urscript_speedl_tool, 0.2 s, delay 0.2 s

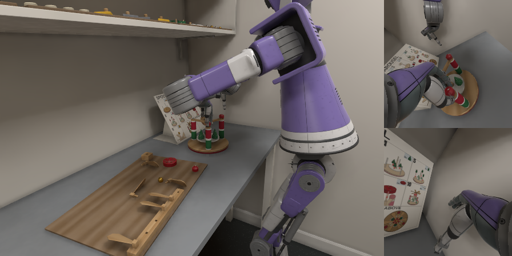R 184 329 1429, -5 91 42, -12 -42 90, 96, tips 15 -12 123, 21 106 124, 4 106 125, -13 107 122. L 65 342 1043, 1 100 0, -24 0 -97, 21, tips 15 -29 124, 24 -65 125, 6 -65 125, -10 -42 56. Base. Camera 501, -1 33 94, 100 4 0

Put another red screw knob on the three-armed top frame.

speedl(in_tool([0.000, 0.000, 0.000, 0.00, 0.00, 0.00]), a=5) # right
rq_move(0) # right
set_thumb([0.000, 0.000, 0.000]) # right
set_index([0.000, 0.000, 0.000]) # right
set_middle([0.000, 0.000, 0.000]) # right
set_ring([0.000, 0.000, 0.000]) # right
speedl(in_tool([-0.003, 0.002, 0.004, -0.01, -0.02, 1.81]), a=5) # left
rq_move(238) # left
set_thumb([0.000, 0.000, 0.000]) # left
set_index([0.000, 0.000, 0.000]) # left
set_middle([0.000, 0.000, 0.000]) # left
set_ring([0.000, 0.000, 0.000]) # left
set_base([0.000, 0.000, 0.00])
